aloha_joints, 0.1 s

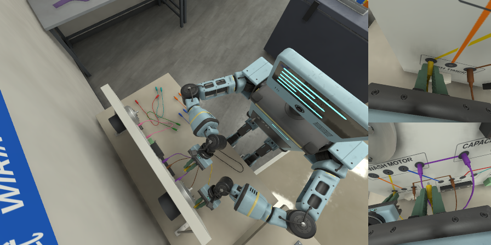R joints 104 29 -74 111 41 -92 73, 589 -102 282, 74 0 -67, 0 -100 0, 12. L joints 108 20 -102 90 37 -67 87, 653 69 143, 74 0 -67, 0 -100 0, 11. Torso joints 445. Base. Camera 657 -27 1133, -22 -30 -93, -80 60 -1
[1.890, 0.355, -1.779, 1.574, 0.643, -1.167, 1.523, 0.10, 1.824, 0.515, -1.293, 1.930, 0.715, -1.605, 1.273, 0.11, 0.445, 0.000, 0.000, 0.000]

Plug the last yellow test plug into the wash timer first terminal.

[1.885, 0.344, -1.775, 1.530, 0.645, -1.143, 1.503, 0.00, 1.822, 0.514, -1.294, 1.923, 0.715, -1.600, 1.270, 0.00, 0.445, 0.000, 0.000, 0.000]
